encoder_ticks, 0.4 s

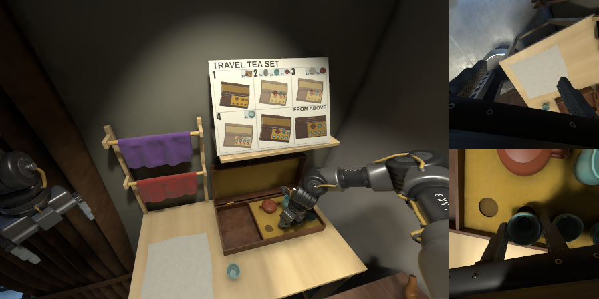R joints 79 54 -117 98 -45 -13 106, 486 -396 78, 16 7 -98, 40 -92 0, 48. L joints 127 44 -126 123 -69 17 -147, 448 317 361, 0 0 -100, 75 -66 0, 110. Torso joints 889. Base. Head -14 35. Camera 135 -22 781, 79 -20 -58, -25 -97 0
2952,2666,711,3160,1536,1895,3252,48,3495,2544,613,3444,1266,2243,371,110,889,0,0,2048,1886,2451

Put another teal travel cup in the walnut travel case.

2935,2651,713,3128,1552,1901,3239,45,3495,2545,614,3445,1266,2243,372,110,889,0,0,2048,1886,2451
